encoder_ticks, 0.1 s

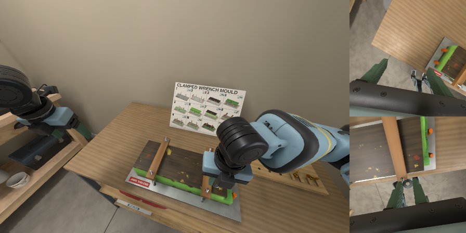R joints 96 38 -77 137 88 -101 111, 302 -130 189, 0 -1 -100, -23 -97 1, 23. L joints 98 72 -63 121 86 -98 47, 427 359 269, 21 1 -98, 1 -100 -1, 90. Torso joints 472. Base. Head 0 40. Camera 154 0 582, 77 0 -64, 0 -100 0
3140,2476,1170,3607,3049,897,3316,23,3160,2867,1327,3425,3032,928,2588,90,472,0,0,2048,2049,2504

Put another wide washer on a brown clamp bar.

3174,2436,1151,3602,3067,914,3384,0,3162,2866,1329,3426,3033,927,2589,90,472,0,0,2048,2049,2503
